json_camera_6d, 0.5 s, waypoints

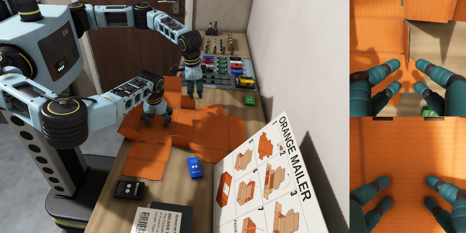R -68 14 911, 4 56 82, 99 10 -11, 49, tips 18 -33 131, 19 33 131, -19 33 131, -19 -33 131. L 90 -97 941, 16 76 63, 15 -65 75, 20, tips 19 18 131, 19 -18 131, -19 -18 131, -19 17 131. Base. Camera 634, 0 -75 -66
{"right": {"position": [-0.068, 0.014, 0.911], "rotation": [0.145, -0.820, 0.554, 0.989, 0.097, -0.115], "gripper": 0.049, "thumb": [0.018, -0.033, 0.131], "index": [0.019, 0.033, 0.131], "middle": [-0.019, 0.033, 0.131], "ring": [-0.019, -0.033, 0.131]}, "left": {"position": [0.090, -0.097, 0.941], "rotation": [-0.976, 0.030, 0.217, 0.146, -0.649, 0.746], "gripper": 0.020, "thumb": [0.019, 0.018, 0.131], "index": [0.019, -0.018, 0.131], "middle": [-0.019, -0.018, 0.131], "ring": [-0.019, 0.017, 0.131]}, "base": [0.000, 0.000, 0.000]}

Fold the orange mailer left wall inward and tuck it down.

{"right": {"position": [-0.069, 0.021, 0.917], "rotation": [0.141, -0.824, 0.549, 0.989, 0.094, -0.114], "gripper": 0.049, "thumb": [0.018, -0.033, 0.131], "index": [0.019, 0.033, 0.131], "middle": [-0.019, 0.032, 0.131], "ring": [-0.019, -0.043, 0.133]}, "left": {"position": [0.095, -0.094, 0.939], "rotation": [-0.972, 0.024, 0.234, 0.163, -0.648, 0.744], "gripper": 0.020, "thumb": [0.019, 0.019, 0.131], "index": [0.019, -0.018, 0.131], "middle": [-0.019, -0.017, 0.131], "ring": [-0.019, 0.017, 0.131]}, "base": [0.000, 0.000, 0.000]}
